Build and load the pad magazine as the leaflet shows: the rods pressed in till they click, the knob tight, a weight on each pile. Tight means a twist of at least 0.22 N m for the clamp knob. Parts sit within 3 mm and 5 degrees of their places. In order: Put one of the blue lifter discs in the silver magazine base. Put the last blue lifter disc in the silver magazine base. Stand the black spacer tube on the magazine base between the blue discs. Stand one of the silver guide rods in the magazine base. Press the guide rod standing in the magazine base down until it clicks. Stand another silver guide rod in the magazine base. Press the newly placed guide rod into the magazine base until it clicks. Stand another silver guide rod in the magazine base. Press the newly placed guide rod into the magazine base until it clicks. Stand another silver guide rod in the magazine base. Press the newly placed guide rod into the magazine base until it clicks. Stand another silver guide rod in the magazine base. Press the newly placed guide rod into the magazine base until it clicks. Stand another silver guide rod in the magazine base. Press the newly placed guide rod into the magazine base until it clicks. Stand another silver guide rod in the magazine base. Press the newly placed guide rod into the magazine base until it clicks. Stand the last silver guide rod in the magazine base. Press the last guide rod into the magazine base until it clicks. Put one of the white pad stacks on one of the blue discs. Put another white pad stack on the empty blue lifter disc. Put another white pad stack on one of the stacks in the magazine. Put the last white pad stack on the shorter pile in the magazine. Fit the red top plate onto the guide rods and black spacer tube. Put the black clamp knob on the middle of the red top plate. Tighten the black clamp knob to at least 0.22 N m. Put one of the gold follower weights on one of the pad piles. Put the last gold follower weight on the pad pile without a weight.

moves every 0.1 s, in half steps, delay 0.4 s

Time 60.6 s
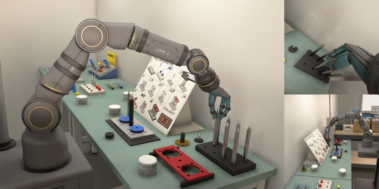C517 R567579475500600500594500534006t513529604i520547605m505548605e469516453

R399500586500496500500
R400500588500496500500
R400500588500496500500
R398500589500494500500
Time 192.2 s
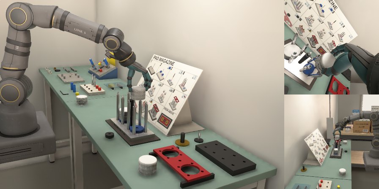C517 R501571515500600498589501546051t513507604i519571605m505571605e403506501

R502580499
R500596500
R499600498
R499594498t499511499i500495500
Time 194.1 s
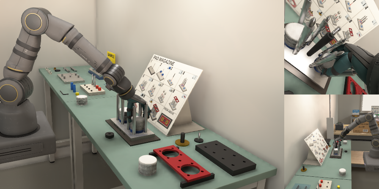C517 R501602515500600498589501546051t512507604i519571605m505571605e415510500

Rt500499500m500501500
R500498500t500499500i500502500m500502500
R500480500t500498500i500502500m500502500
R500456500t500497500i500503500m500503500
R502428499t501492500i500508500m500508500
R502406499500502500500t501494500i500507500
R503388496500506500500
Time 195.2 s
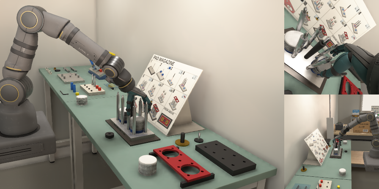C517 R501593515501600498589500545067t512499604i520579605m505578605e410508501

R520524373501512502500
R521542370500510500500
R522550368500510500500
R522550368502512499500
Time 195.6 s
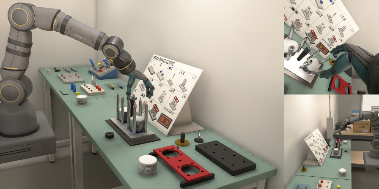C517 R502576509501600498592500540070t513498604i520580605m505580605e404507500

R521552366502512499500
R520552369502512499500
R518552370500510500500
R520552373499510498500
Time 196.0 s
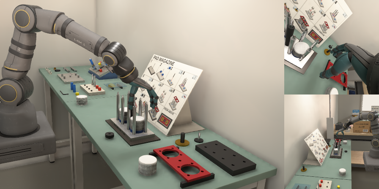C517 R505581489500600499594501534070t513498604i520580605m505580605e410508497

R517554380499510498500
R514556408499510498500
R507556442500508500500
R505540475500506500500
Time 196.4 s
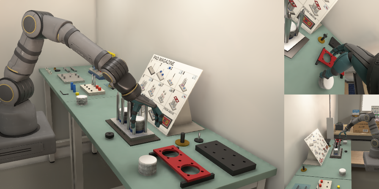C517 R508590467500600500596500528070t513498604i520580605m505580605e420513491

R502522492
hold
hold
hold
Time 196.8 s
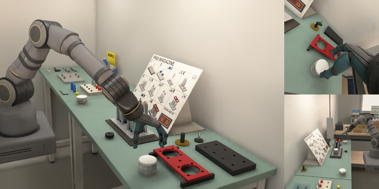C517 R511599450500600500597500523070t513498604i520580605m505580605e428520483

hold
R498516501
R498532501
R497546499
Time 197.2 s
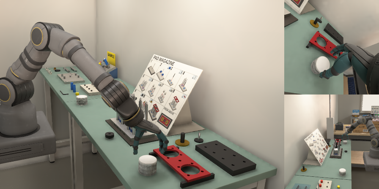C517 R511602449500600500598500521070t513498604i520580605m505580605e429521482

R498544501
R498534501
hold
R500506500
hold
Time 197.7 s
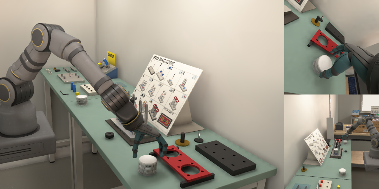C517 R511605449500600500598500521070t513498604i520580605m505580605e429522481

hold
Rt500504500i500496500m500497500
Rt500506500i500494500m500495500
Rt500506500i500494500
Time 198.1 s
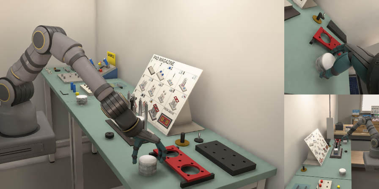C517 R510610449500600500598500521070t513498604i520580605m505580605e430523480

Rt500506500i500494500m500495500
Rt500506500i500494500m500495500
Rt500506500i500494500m500495500
Rt500501500i500499500m500495500
Rm500495500
Rt500504500i500498500m500499499
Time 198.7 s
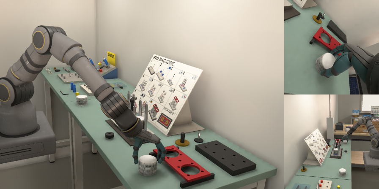C517 R510610449500600500598500521058t513504604i520574605m505575605e430523480

Rt500509500i500496500m500499499
Rt500514499i500494500m500497499
Rm500495500
Ri500493500m500494500
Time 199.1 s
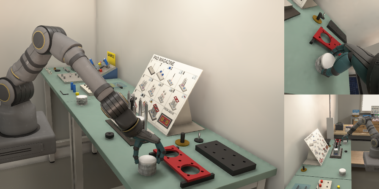C517 R510610449500600500598500521053t513505604i520571605m505570606e430523480

Rt501512500
Rm500494499
Ri499493500
hold
